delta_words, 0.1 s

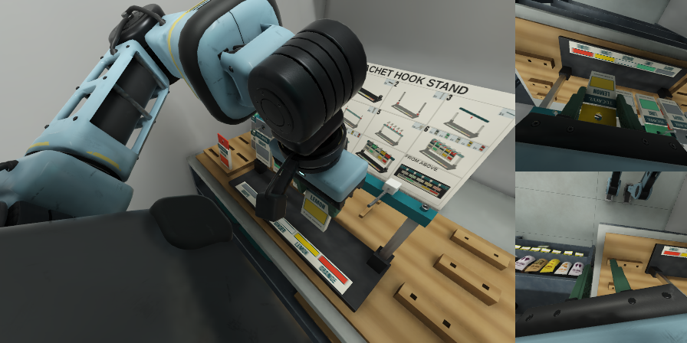R 313 229 -42, 0 100 0, -85 0 52, 32. L 99 250 221, 29 93 24, -62 -1 78, 54. Base. Head 51 41. Camera 1297, 0 66 75, 100 0 0

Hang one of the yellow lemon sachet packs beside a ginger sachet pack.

R right 0 L right 5 away 5 tipright 1 close 10 B500500500 E500500
